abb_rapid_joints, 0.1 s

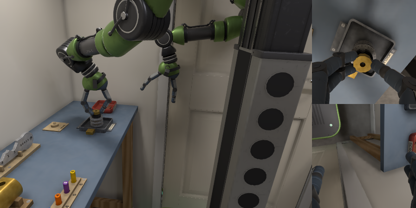R joints 0 -42 123 0 -101 0, 201 -222 112, 35 0 -94, 94 0 35, 126, tips 0 -75 146, 12 74 147, -12 74 147. L joints -33 21 57 32 -101 54, 431 -78 69, 1 0 -100, -93 -37 -1, 20, tips 0 19 144, 12 -19 146, -12 -18 146. Torso joints 818. Base. Camera 139 626 385, 8 -93 -36, -99 -10 4
T_ROB_R: MoveAbsJ [0.2,-41.9,123.1,-0.2,-100.9,-0.4], vmax, fine, tool0;
T_ROB_R: g_MoveTo 126.1;
T_ROB_R: Set_thumb [0.0,-74.9,145.6];
T_ROB_R: Set_index [11.5,73.7,146.7];
T_ROB_R: Set_middle [-11.5,73.7,146.7];
T_ROB_L: MoveAbsJ [-33.3,20.9,56.8,32.2,-101.0,54.4], vmax, fine, tool0;
T_ROB_L: g_MoveTo 20.1;
T_ROB_L: Set_thumb [0.0,18.7,144.3];
T_ROB_L: Set_index [11.5,-18.8,146.3];
T_ROB_L: Set_middle [-11.5,-18.3,145.9];
Set_torso [817.9];
Set_base [0.0,0.0,0.0];

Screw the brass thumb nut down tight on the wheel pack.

T_ROB_R: MoveAbsJ [0.3,-41.9,123.1,-0.2,-100.9,-0.6], vmax, fine, tool0;
T_ROB_R: Set_index [11.5,73.6,146.7];
T_ROB_R: Set_middle [-11.5,73.6,146.7];
T_ROB_L: MoveAbsJ [-37.2,27.0,47.2,15.1,-111.0,23.6], vmax, fine, tool0;
T_ROB_L: g_MoveTo 5.1;
T_ROB_L: Set_thumb [0.0,3.2,138.7];
T_ROB_L: Set_index [11.5,-6.6,141.8];
T_ROB_L: Set_middle [-11.5,-7.0,141.5];
